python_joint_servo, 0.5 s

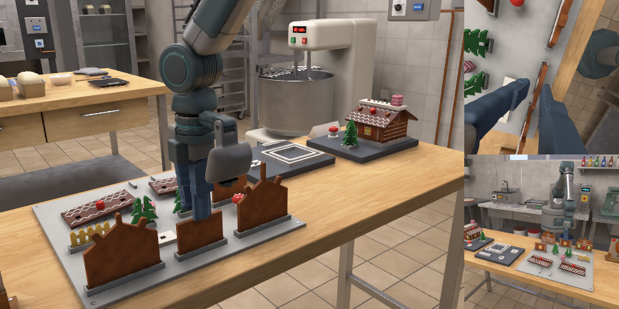R joints 12 51 91 0 38 -68, 623 -123 910, 0 0 -100, -84 55 0, 23. Torso joints 277. Base. Camera 319 457 1236, 36 -87 -33, -93 -37 -3
arm.servo_j([0.204, 0.882, 1.592, -0.006, 0.664, -1.189])
arm.gripper.move(0.023)
torso.move(0.277)
base.move(0.000, 0.000, 0.000)

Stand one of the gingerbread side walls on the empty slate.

arm.servo_j([0.206, 0.950, 1.569, -0.004, 0.621, -1.185])
arm.gripper.move(0.007)
